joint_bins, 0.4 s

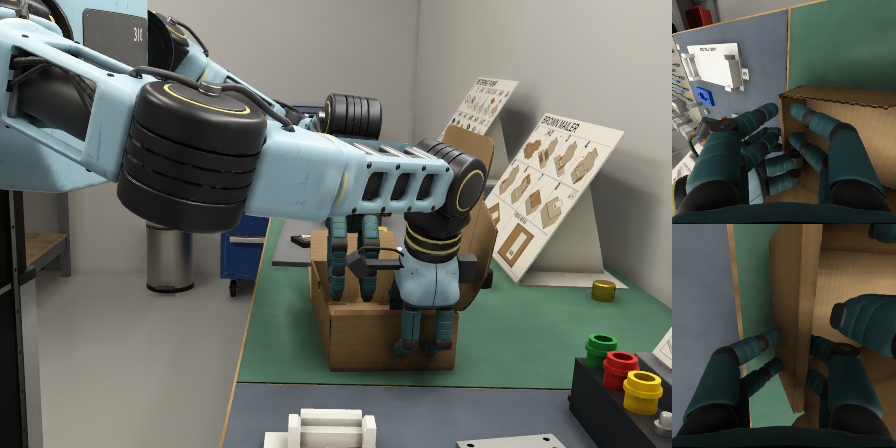R joints 72 31 -86 86 -90 71 130, 491 -54 36, -6 32 -95, -20 92 32, 4, tips 19 -9 127, 19 11 129, -19 11 129, -19 -8 127. L joints 53 30 -65 113 -113 71 170, 414 -47 98, 9 -55 -83, -12 82 -56, 11, tips 18 14 131, 19 -14 131, -19 -14 131, -19 14 131. Torso joints 733. Base. Camera 458 -860 357, -8 97 -22, 99 9 4

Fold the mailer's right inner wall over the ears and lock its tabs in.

128 128 128 128 128 128 128 0 128 128 128 128 128 128 128 128 128 128 128 128 127 127 127 126 127 126 126 28 128 128 128 128 128 128 128 128 128 128 128 128 128 128 128 128
